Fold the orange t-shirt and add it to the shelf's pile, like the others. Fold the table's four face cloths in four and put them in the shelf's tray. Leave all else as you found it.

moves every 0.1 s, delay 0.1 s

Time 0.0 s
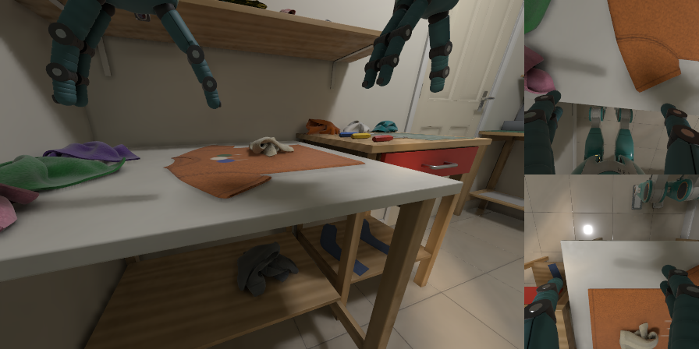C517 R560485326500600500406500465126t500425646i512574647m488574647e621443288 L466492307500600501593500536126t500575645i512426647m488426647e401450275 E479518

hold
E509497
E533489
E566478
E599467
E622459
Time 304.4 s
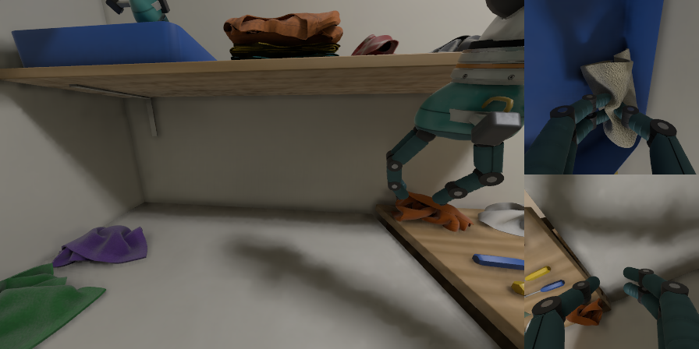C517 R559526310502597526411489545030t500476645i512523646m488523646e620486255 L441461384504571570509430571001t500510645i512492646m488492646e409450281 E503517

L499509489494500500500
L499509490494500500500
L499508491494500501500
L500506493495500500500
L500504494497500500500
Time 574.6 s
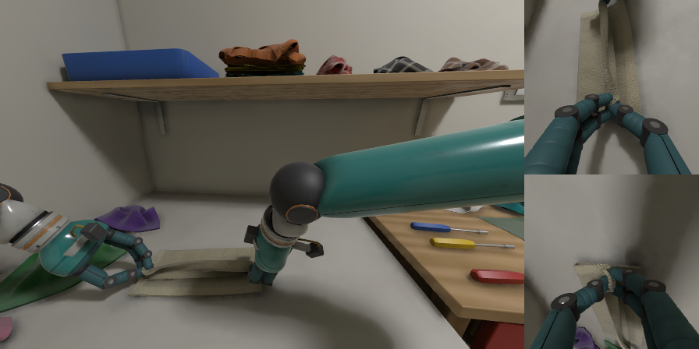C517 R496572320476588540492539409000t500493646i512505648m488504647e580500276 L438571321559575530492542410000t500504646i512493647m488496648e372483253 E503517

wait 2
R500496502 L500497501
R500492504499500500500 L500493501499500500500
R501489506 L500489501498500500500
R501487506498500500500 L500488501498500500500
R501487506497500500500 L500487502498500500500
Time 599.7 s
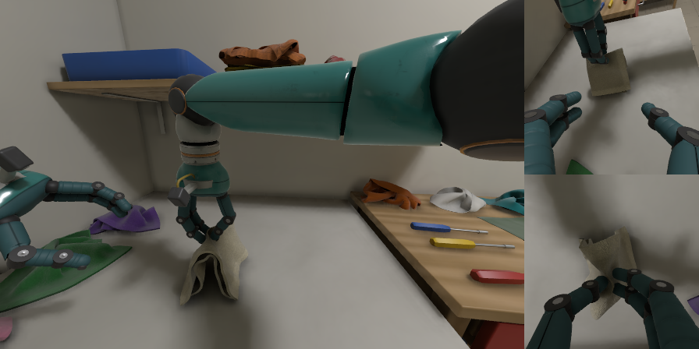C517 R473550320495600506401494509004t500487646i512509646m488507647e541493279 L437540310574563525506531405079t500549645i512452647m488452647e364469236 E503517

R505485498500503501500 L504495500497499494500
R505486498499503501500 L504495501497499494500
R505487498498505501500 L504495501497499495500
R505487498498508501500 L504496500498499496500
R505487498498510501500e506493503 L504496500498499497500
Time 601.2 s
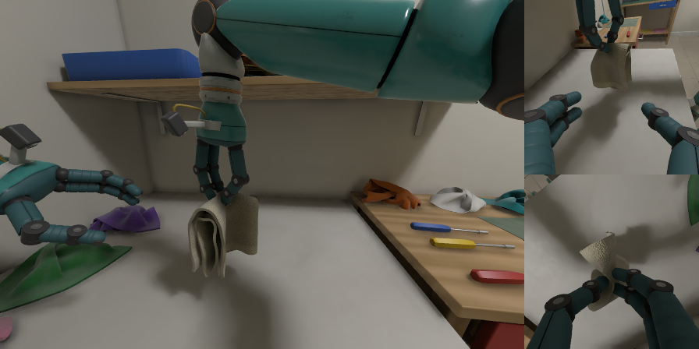C517 R482529318491600501422492562002t500488645i512508646m488506647e552488282 L444533310585549521513519403079t500549645i512452647m488452647e363477236 E503517

R506490498498512501500 L504497500499500497500e500508499
R506489498498513501500 L504497500499500497500
R505488498498513501500e507492501 L503496501498500497500
R506490498498513501500e509489502 L503497501498500497500e501507501
R506490499498512501500e509491502 L504496500499501497500e500509500
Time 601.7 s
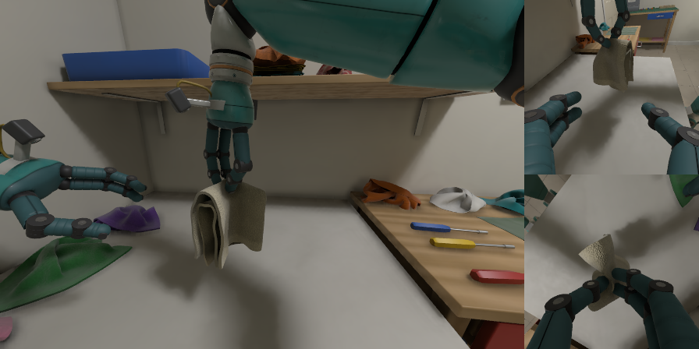C517 R485523317489599500439493579002t500488645i512508646m488506647e556485283 L446531311587545520514515402079t500549645i512452647m488452647e363480236 E503517

R506491499498512501500e508495501 L504497500499501497500e500508499
R505491499498512501500e508493501 L504497501499500497500e501507500
R506489499498513501500e510489501 L503496500499500497500e500507499
R506491498498513502500e510492501 L503498499498500497500e501508499
R506492498498512502500 L504498500498500497500e501508499
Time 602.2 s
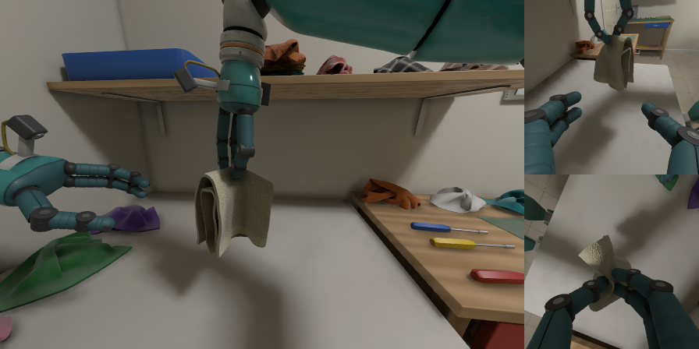C517 R487516320487599499460495591002t500488645i512508646m488506647e560479288 L447527314590540518514512402079t500549645i512452647m488452647e363483239 E503517

R506492499498512501500 L504497501499500497500e501508499
R506492499498512501500 L503498501499500497500e501509499
R506493498498513501500e509496501 L503499500498500497500e501509499
R506493498498513501500e511490501 L504497500498500497500e501508499
R506493499498512501500e511492500 L504497500499500498500e501509499
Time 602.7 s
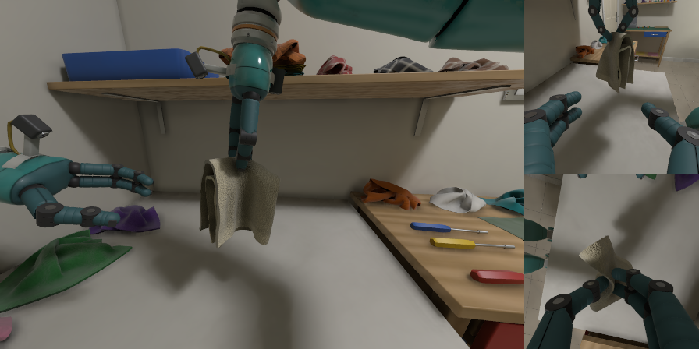C517 R492514315484599499483498599002t500488645i512508646m488506647e565478283 L450527311592535517515508401079t500549645i512452647m488452647e364489235 E503517

R506493499498512502500e509496499 L503498500499500497500e501509499
R507495498498512502500 L503499500499500497500e502509499
R506495498498512501500 L503498500499500497500e502509499
R506495499498513501500 L503499500499500497500e502510499
R506496499498513501500 L503500500498500497500e502511499
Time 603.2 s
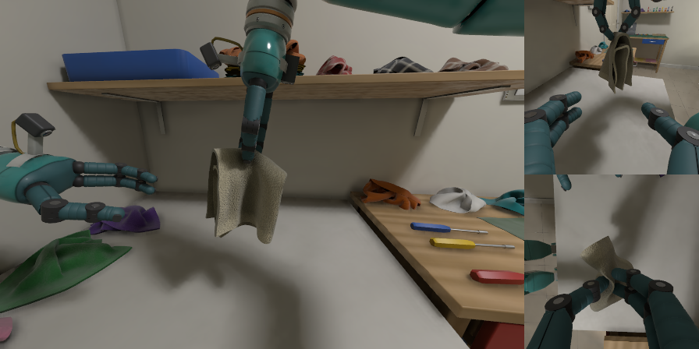C517 R495511314482598499506502600002t500488645i512508646m488506647e569477283 L451527310594531516515505401079t500549645i512452647m488452647e365495235 E503517

R507496499498512501500 L503499500498500497500e502510499
R507497499498512501500 L504499500499500497500e503510499
R507497498498512501500 L503499500499500497500e503510499
R506497498498512501500 L503500500499500497500e503511499
R506500499498511501500 L503501500499500498500e503511499
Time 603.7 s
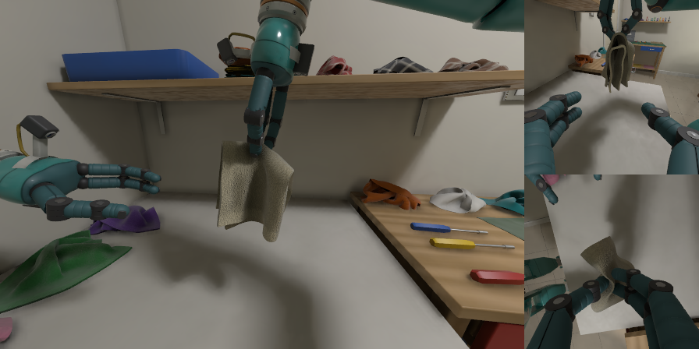C517 R499509314480598500529506595002t500488645i512508645m488506647e574478282 L453526310595526515516502401079t500549645i512452647m488452647e367500234 E503517

R504498499499508501500 L502499500499500498500e503509499
R503499499499506501500 Le502507499
L501501500
R501500500500501500500 L501500500
R500499500
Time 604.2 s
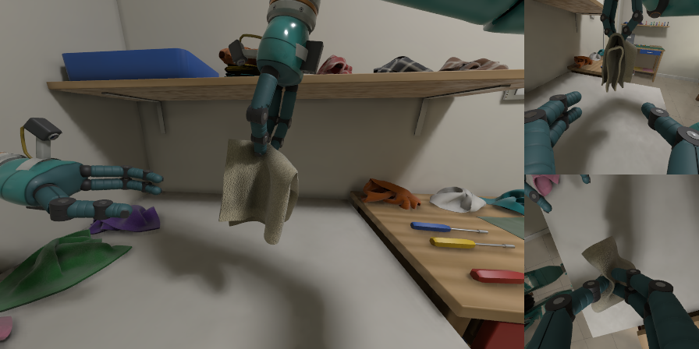C517 R499506317479598501538507592002t500488645i512508645m488506647e575476286 L453524315596524515516500401079t500549645i512452647m488452647e367501238 E503517

hold
hold
hold
hold
hold
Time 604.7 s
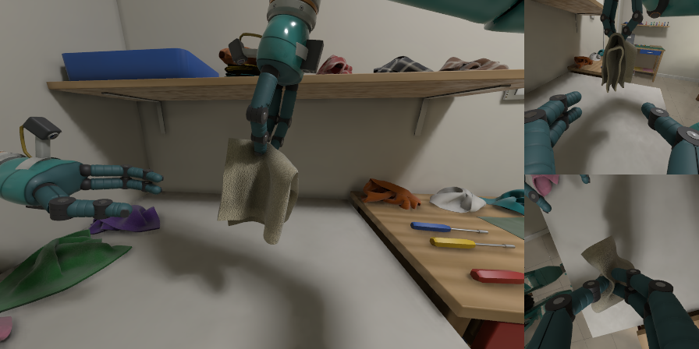C517 R499506317479598501538507592002t500488645i512508645m488507647e575476286 L453524315596524515516500401079t500549645i512452647m488452647e367501238 E503517

hold
hold
hold
hold
hold
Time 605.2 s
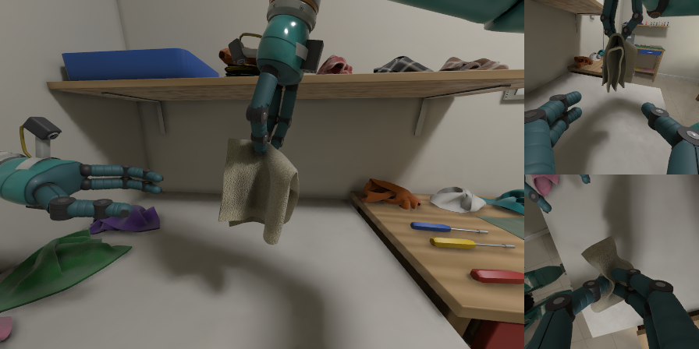C517 R499506317479598501538507592002t500488645i512508645m488507647e575476286 L453524315596524515516500401079t500549645i512452647m488452647e367501238 E503517

hold
hold
hold
hold
hold
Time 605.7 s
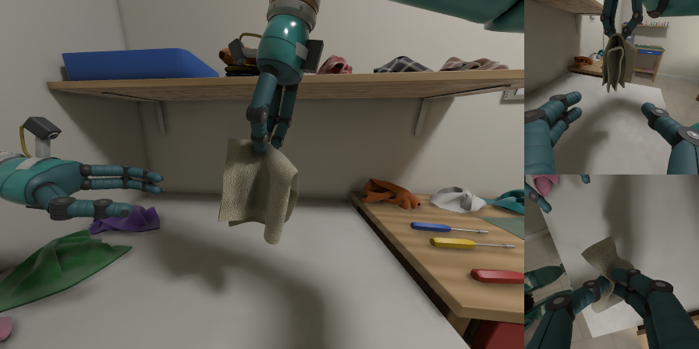C517 R499506317479598501538507592002t500488645i512508645m488507647e575476286 L453524315596524515516500401079t500549645i512452647m488452647e367501238 E503517

hold
hold
hold
hold
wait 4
L504500501500501499500t500496500i500504500m500504500
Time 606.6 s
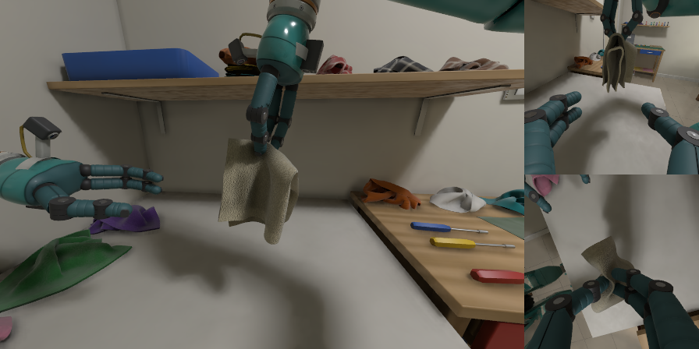C517 R499506317479598501538507592002t500488645i512508645m488507647e575476286 L453524315596524515516500401079t500549645i512452647m488452647e367501238 E503517

L508500501e506510503
L512500501500502499500t500496500i500504500m500504500e508514504
L515500501500502498500t500493500i500504500m500504500e509512507
L517500502500503498500t500499500i500501500m500502500e508510510
L519499502500503498500t500493500i500506500m500506500
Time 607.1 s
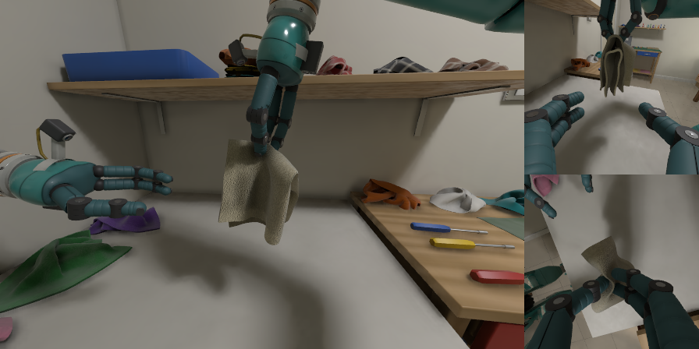C517 R500509313479598501538507592002t500488645i512508645m488507647e576478282 L460526311597522512512500401068t500542645i512457647m488457647e372509237 E503517

L520501501500503498500t500502500i500500499m500500499
L519499502500503498500i500499500m500499500
L519500502500503498500
L519501501500502498500
L519500501500501499500
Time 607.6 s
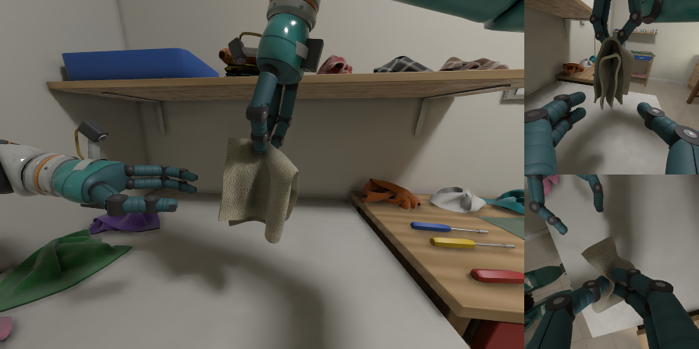C517 R499506317479598501538507592002t500488645i512508645m488507647e575476286 L470523316598518506507500400069t500543645i512457647m488457647e376512247 E503517

L519500501500501499500
L519501501
L519503501
L519503501
L519504501e508501509
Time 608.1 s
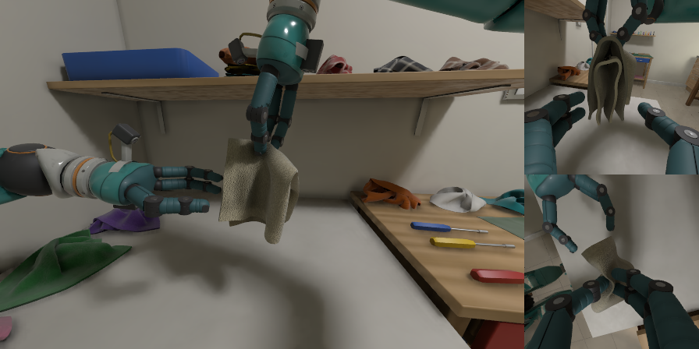C517 R499506317479598501538507592002t500488645i512508645m488507647e575476286 L480524316598517505506500400069t500544645i512457647m488457647e381515252 E503517

L518504501
L516504501
L512505500
L509502500
R500499500
